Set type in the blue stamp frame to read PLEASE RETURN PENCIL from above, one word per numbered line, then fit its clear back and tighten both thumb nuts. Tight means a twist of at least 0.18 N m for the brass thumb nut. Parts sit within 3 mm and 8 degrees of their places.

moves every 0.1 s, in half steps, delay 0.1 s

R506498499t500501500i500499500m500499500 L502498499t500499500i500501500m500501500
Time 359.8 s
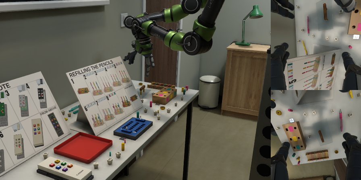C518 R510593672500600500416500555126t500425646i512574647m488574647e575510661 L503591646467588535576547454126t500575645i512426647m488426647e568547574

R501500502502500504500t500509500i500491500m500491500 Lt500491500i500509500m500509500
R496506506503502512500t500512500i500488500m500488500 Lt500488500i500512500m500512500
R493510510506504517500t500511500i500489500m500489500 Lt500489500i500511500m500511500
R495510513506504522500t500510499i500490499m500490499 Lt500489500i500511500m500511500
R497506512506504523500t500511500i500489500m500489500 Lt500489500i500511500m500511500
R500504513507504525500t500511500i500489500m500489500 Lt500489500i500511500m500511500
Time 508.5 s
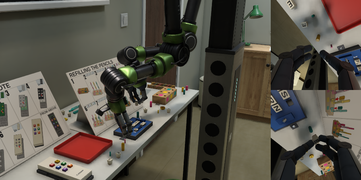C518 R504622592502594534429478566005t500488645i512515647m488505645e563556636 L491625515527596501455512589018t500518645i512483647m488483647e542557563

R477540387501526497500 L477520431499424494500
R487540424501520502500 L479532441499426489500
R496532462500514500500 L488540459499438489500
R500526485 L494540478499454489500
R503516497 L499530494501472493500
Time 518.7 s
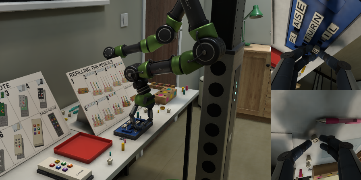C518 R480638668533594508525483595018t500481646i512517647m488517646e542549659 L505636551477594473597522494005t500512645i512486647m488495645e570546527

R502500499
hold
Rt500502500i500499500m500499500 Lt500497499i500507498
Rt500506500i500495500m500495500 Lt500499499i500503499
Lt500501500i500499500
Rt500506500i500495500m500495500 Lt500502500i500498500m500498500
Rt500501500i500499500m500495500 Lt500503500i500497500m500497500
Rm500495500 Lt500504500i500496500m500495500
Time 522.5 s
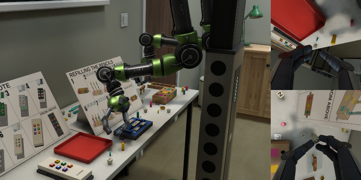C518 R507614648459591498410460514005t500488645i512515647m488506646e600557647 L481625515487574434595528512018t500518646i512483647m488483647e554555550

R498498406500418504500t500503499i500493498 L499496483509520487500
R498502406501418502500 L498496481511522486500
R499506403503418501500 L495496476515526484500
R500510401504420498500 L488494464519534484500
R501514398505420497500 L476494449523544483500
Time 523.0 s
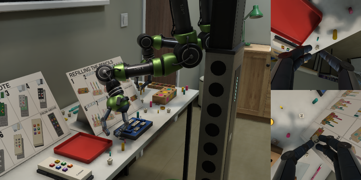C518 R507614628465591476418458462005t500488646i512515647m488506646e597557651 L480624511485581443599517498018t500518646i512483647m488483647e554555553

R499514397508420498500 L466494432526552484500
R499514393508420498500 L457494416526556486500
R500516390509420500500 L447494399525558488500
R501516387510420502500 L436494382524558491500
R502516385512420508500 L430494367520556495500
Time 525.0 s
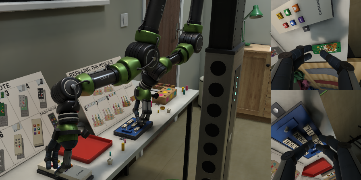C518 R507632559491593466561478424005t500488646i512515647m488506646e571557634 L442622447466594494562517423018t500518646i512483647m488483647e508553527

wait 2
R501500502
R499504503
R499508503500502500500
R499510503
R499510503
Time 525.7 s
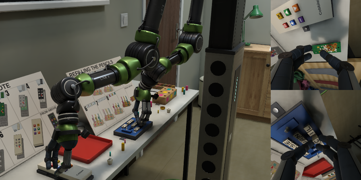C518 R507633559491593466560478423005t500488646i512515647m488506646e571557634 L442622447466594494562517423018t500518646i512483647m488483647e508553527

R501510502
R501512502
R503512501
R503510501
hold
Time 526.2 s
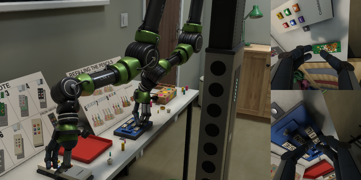C518 R506635559491593466560478423005t500488646i512515647m488506646e571557633 L442622447466594494562517423018t500518646i512483647m488483647e508553527

hold
hold
Rt500502499i500495498
R501500502t500501500i500499500
Rt500499500i500501500m500501500
Rt500497500i500502500m500503500
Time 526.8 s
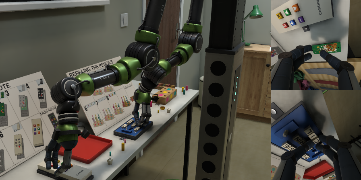C518 R507635559491593466560478423005t500488645i512515647m488506646e571557633 L442622447466594494562517423018t500518646i512483647m488483647e508553527

Rt500495500i500503499m500504500
Rt500494500i500504499m500506500
Rt500493501m500508501
Rt500492501i500501500m500507501
R501498502i500498500m500506501
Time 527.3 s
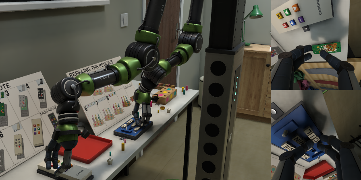C518 R507635559491593466560478423012t500486644i512520647m488511646e571557633 L442622447466594494562517423018t500518646i512483647m488483647e508553527

R499488503t500492502i500497500
R500474504499506498500t500491502
R504456509498530490500
R511444515496554482500t500497501
R522450527497572475500t500503500
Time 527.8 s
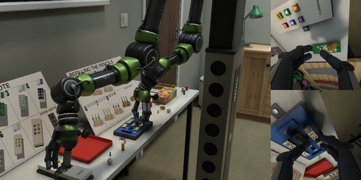C518 R507632560490593466556477421022t500478646i512517647m488517647e571557634 L442622447466594494562517423018t500518646i512483647m488483647e508553527

R532464540500580471500 L506498504500502500500
R539480550502582471500 L518498520500510500500
R541488556500584471500t500502500 L533500538499518498500
R543494559497584475500 L546500551499524498500
R544498561494584478500 L551502558499528498500
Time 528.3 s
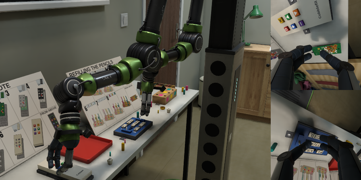C518 R512625567490595470502470405019t500481646i512517647m488517647e571557635 L444622449466594495559517421018t500518646i512483647m488483647e510554529

R545500559492584484500 L555502563501532497500
R544500557491584486500 L559502565501534497500
R543500555492586488500 L560502567501536497500
R540500554494586487500 L560502567499536498500
R540500552496586486500 L561504569500538500500
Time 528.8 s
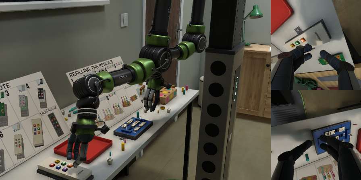C518 R521625579483595472444468424018t500482646i512517647m488517647e578558645 L455623462468595503540516410018t500518646i512483647m488483647e522558541

R540500552500586485500 L561504569500538500500
R540500552505584482500 L561504569501538502500
R537500551509584481500 L558504568501536502500
R536498549514582478500 L557508566501536502500
R537498551518582476500 L554514563501536502500
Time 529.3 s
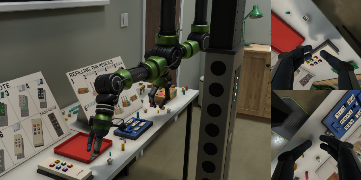C518 R529625590480597485407476471018t500482646i512517647m488517647e586558652 L467624476470595511514516402018t500518646i512483647m488483647e534558555

R538498553521582475500 L548524555501534502500
R539500555524580476500 L542530547502532504500
R539500555527580477500 L532534536502526504500
R539500555530578479500 L523532525501518502500
R539504555530580484500 L513530514501512502500
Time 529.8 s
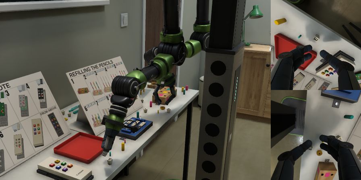C518 R537625601495600507404493526018t500482646i512517647m488517647e590558655 L477629487472594519490517402018t500518646i512483647m488483647e540557566

R538510553530580488500 L507524506
R534526546531582495500 L503516503500504500500
R528538538528578498500 L502508499500502500500
R518544525522564501500 L500502500
R511542515514548502500
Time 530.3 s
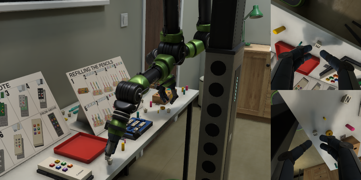C518 R544628612513596526433489573018t500482646i512517647m488517647e595557658 L478634489473594521485517403018t500518646i512483647m488483647e540557566

R505528506508528503500
hold
hold
hold
hold
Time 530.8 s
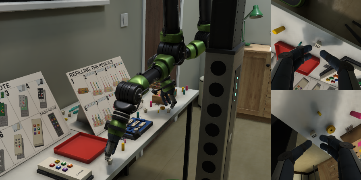C518 R546634614518594529451483585018t500482646i512517647m488517647e597557658 L478634489473594521485517403018t500518646i512483647m488483647e540557566

L502508499
L501516497
L499524498
L499526498
L500520500
hold
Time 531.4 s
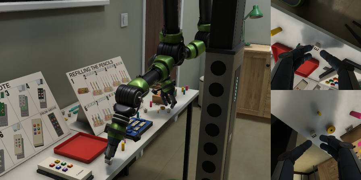C518 R546634614518594529450483585018t500482646i512517647m488517647e597557658 L478637489473594521485517403018t500518646i512483647m488483647e539557565

hold
hold
hold
Lt500495500i500505500m500505500
hold
Lt500494500m500505500
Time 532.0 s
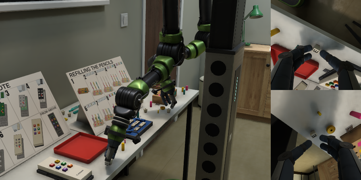C518 R546634614518594529450483585018t500482646i512517647m488517647e597557658 L478639489473594521485517403017t500518646i512483647m488484647e539557565

Lt500494500i500505500m500505500
Lt500500499i500500499m500505500
Lm500505500
Lt500501499i500500499m500506500
Lt500496499i500503499m500501499
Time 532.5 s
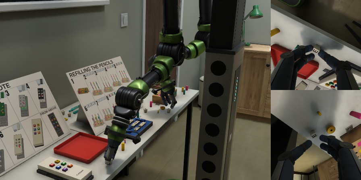C518 R546634614518594529450483585018t500482646i512517647m488517647e597557658 L478638489473594521485517403009t500514646i512485647m488491647e539557565

Lt500493498i500505499m500502498
hold
Lt500496499
Li500506498
hold
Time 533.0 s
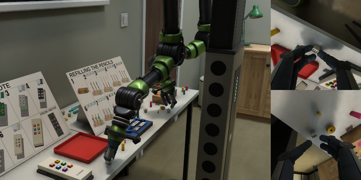C518 R546634614518594529450483585018t500482646i512517647m488517647e597557658 L478639489473594521485517403005t500512645i512484647m488495645e539557565

hold
L501494502
L501482502
L501450502499492498500
L500404500501482493500
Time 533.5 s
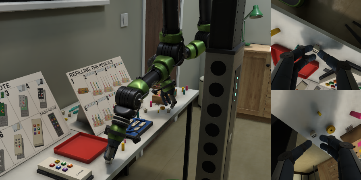C518 R546634614518594529450483585018t500482646i512517647m488517647e597557658 L478638489473594521485517403005t500512645i512485647m488495645e539557565

L503366507504464489500
L507348519507446486500
L515366546513434481500
L524406579521432475500
L529450597527438472500
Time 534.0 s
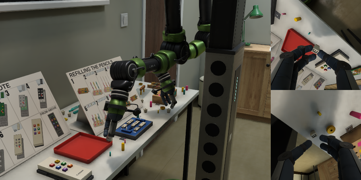C518 R546634614518594529450483585018t500482646i512517647m488517647e597557658 L479614492475595517512520403005t500512645i512485647m488495645e544556568

L527480591528452474500
L522492576524464476500
L519498566523472478500
L519500566525476477500
L521502570527478478500
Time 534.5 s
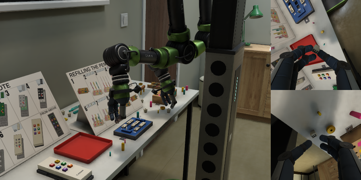C518 R546634614518594529450483585018t500482646i512517647m488517647e597557658 L484607509484596525548530417005t500512645i512485647m488495645e549555567

L522502580532488479500
L522502591540504482500
L521502594544522486500
L517504585545536492500
L514504577542546500500
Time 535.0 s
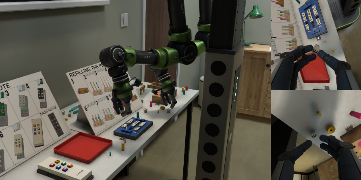C518 R546634614518594529450483585018t500482646i512517647m488517647e597557658 L489608526496589546557540428005t500512645i512485647m488495645e550555565

L512504574541554503500
L510506575535556504500
L508510574526552499500
L500514566514538496500
L495520555501518493500
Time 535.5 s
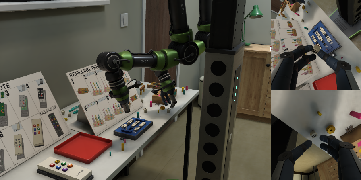C518 R546634614518594529450483585018t500482646i512517647m488517647e597557658 L492609543518574565530559425005t500512645i512485647m488495645e551555562

L489522543491500495500
L487524530487488495500
L486520522485482496500
L484518518483478497500
L481516516484476499500
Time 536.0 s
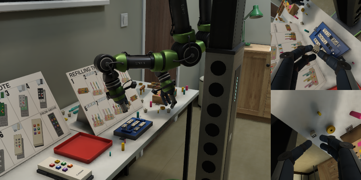C518 R546634614518594529450483585018t500482646i512517647m488517647e597557658 L490613552523576561530554422005t500512645i512485647m488495645e553555558

L480516514485476500500
L482516513485476500500
L481516511485476500500
L481514511485474500500
L481514511486474502500
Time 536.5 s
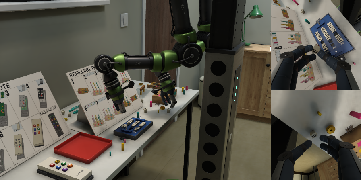C518 R546634614518594529450483585018t500482646i512517647m488517647e597557658 L485617554514582555543545422005t500512645i512485647m488495645e554555555

L482512508486474502500
L482512508486474504500
L482510508488474503500
L482510508488474503500
L484510508487474501500
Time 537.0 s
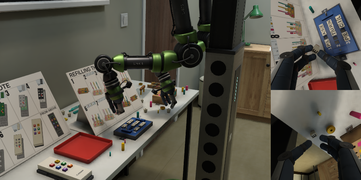C518 R546634614518594529450483585018t500482646i512517647m488517647e597557658 L481620556503588548557538427005t500512645i512485647m488495645e555555553

L484510508487474501500
L485510507486474504500
L485510505486474504500
L486508504486474504500
L487508506488474503500
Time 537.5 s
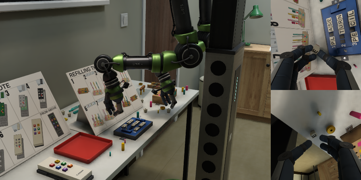C518 R546634614518594529450483585018t500482646i512517647m488517647e597557658 L477622558493592539569533436005t500512645i512485647m488495645e555555551

L487506506488474503500
L489506505488474503500
L489506505488474503500
L491506504488474503500
L492506506488474503500
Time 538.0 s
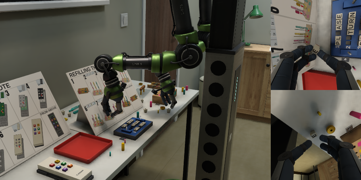C518 R546634614518594529450483585018t500482646i512517647m488517647e597557658 L474624558484595528580529447005t500512645i512485647m488495645e555555550

L494504505489474505500
L493504503489474505500
L495504503488474503500
L496504502490474502500
L497504503490474502500
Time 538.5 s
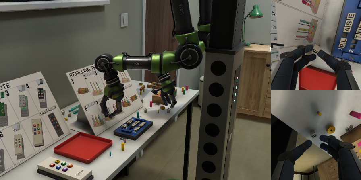C518 R546634614518594529450483585018t500482646i512517647m488517647e597557658 L472625559477596517588528461005t500512645i512485647m488495645e554555548

L499502503490478502500
Lt500498499i500507497
hold
hold
hold
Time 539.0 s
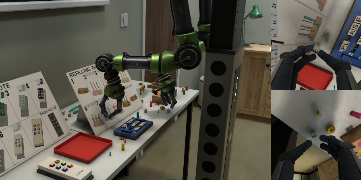C518 R546634614518594529450483585018t500482646i512517647m488517647e597557658 L472625559474596507592527471005t500513645i512486646m488495645e554555546

L505500502496494502500
L509500505495486503500
L512500508491480504500t500496499i500505499
L514498507490478502500
L516498506488478503500
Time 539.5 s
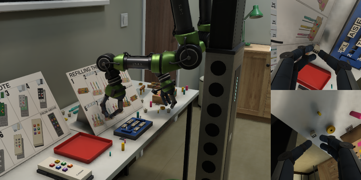C518 R546634614518594529450483585018t500482646i512517647m488517647e597557658 L472626560473596503593527476006t500513645i512486646m488495645e555555545

L516498506488478503500
L517498503488476503500
L520498504490476502500
L528500503490478502500
L544506500488482499500
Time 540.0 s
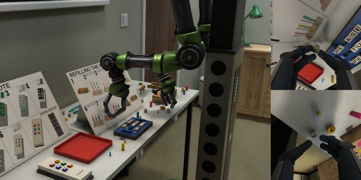C518 R546634614518594529450483585018t500482646i512517647m488517647e597557658 L476625560471595490595528489005t500512645i512485647m488495645e556554542

L576516489485488496500
L605526480481492493500
L601526475483496492500
L578520477486498493500
L550510484
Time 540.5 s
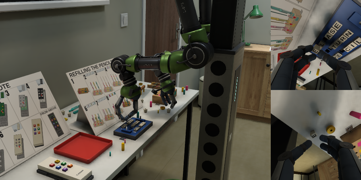C518 R546634614518594529450483585018t500482646i512517647m488517647e597557658 L491629558475594477597525495005t500512645i512485647m488495645e563551534

L530508488494500496500
L517508494
L507512497
L504510498
hold
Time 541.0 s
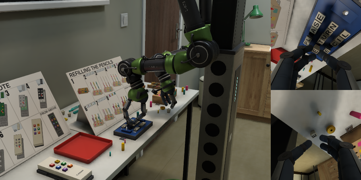C518 R546634614518594529450483585018t500482646i512517647m488517647e597557658 L498631555477594473597522494005t500512645i512485647m488495645e565550530

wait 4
L500500500
hold
hold
R500502500 L500502500
R500506500 L500504500
R499510498 L500508500497502499500
